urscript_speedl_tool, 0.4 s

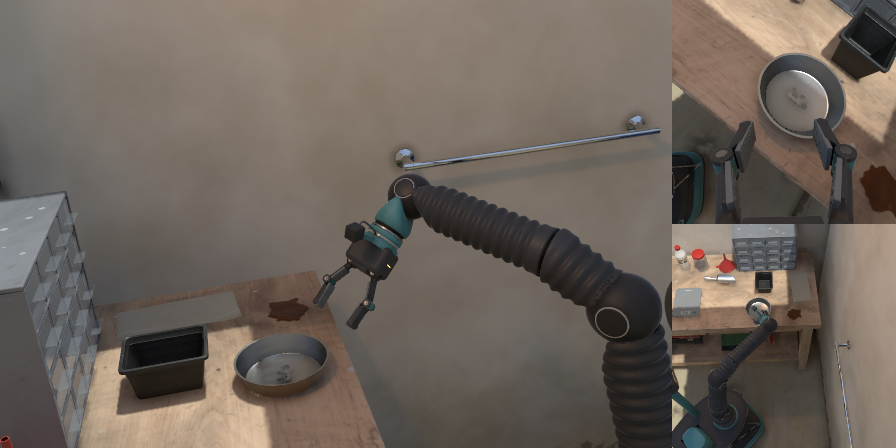R -52 604 1096, -61 68 -42, -73 -27 63, 62. Camera 1584, -3 38 93, 100 9 0

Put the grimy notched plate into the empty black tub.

speedl(in_tool([0.051, 0.065, 0.129, -0.65, 0.28, 1.12]), a=5)
rq_move(114)
